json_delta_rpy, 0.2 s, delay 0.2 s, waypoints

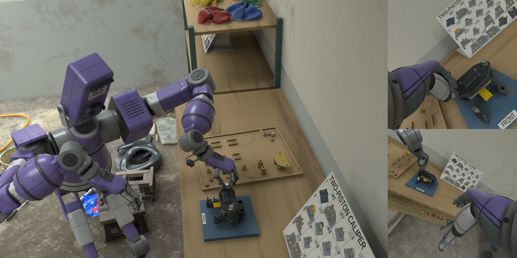R 482 -55 1089, 0 1 -100, 67 74 1, 96, tips 15 -12 123, 21 106 124, 4 106 125, -13 107 122. L 483 353 941, 4 5 -100, -66 -75 -7, 4, tips 17 -38 123, 23 -54 124, 5 -60 125, -10 -40 62. Base. Camera 1479 -371 2014, -71 43 -55, 56 83 -7

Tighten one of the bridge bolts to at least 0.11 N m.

{"right": {"position": {"x": 0.1, "y": -0.2, "z": 0.3}, "rotation": {"roll": -0.1, "pitch": 0.0, "yaw": 0.0}}, "left": {"position": {"x": -0.7, "y": 3.3, "z": -0.2}, "rotation": {"roll": -0.2, "pitch": -0.1, "yaw": -46.5}, "grip": 0.00, "thumb": {"thumb_x": -0.8, "thumb_y": -11.2, "thumb_z": -4.1}, "index": {"index_x": -1.2, "index_y": 4.7, "index_z": -1.5}, "middle": {"middle_x": 0.4, "middle_y": 5.8, "middle_z": -2.1}, "ring": {"ring_x": 0.0, "ring_y": 0.0, "ring_z": -2.7}}, "base": {"forward": -0.1, "left": -0.2, "turn_left": 0.0}}
